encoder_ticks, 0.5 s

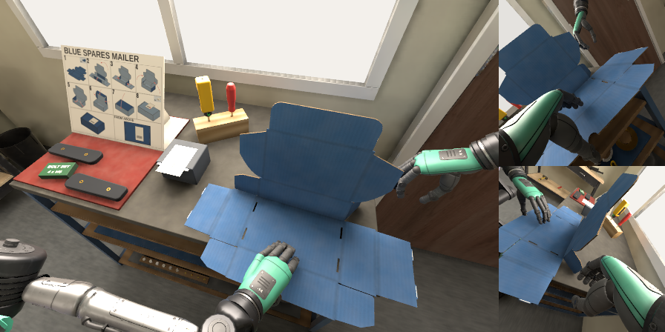R joints 33 52 -17 86 90 -88 -59, 477 -318 873, -10 3 -99, 32 95 -1, 31, tips 15 24 124, 22 71 126, 4 70 125, -13 70 121, -28 72 109. L joints 41 41 -102 129 -34 -67 84, 288 -31 771, 34 -20 -92, -79 46 -40, 93, tips 15 12 123, 21 -95 127, 4 -97 127, -12 -107 122, -28 -103 103. Torso joints 255. Base. Head 8 41. Camera 131 12 1306, 66 10 -74, 14 -99 -2
2429,2643,1851,3030,3074,1049,1379,31,15,24,124,22,71,126,4,70,125,-13,70,121,-28,72,109,2510,2513,888,3515,1656,1288,3003,93,15,12,123,21,-95,127,4,-97,127,-12,-107,122,-28,-103,103,255,0,0,2048,2139,2518

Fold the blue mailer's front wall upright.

2404,2660,1869,3049,3082,1062,1385,31,15,24,124,22,70,126,4,70,125,-13,70,122,-28,73,109,2704,2612,966,3624,2087,1382,2786,96,15,11,123,21,-105,125,4,-106,126,-12,-106,122,-28,-105,102,254,0,0,2048,2138,2516
